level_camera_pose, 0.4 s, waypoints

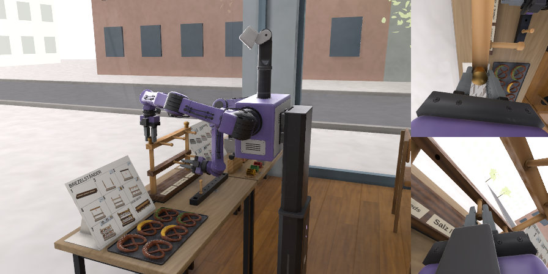R -134 644 1965, -91 -1 41, 21 -86 46, 17. L -286 462 1816, 0 100 0, 84 0 -54, 33. Base. Camera 792, 0 24 97, 100 1 0
R466661741409499541521414546017 L428616704500600500584500446033 B500500500

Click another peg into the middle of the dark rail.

R467661741409499541521414546000 L428615704500600500584500446000
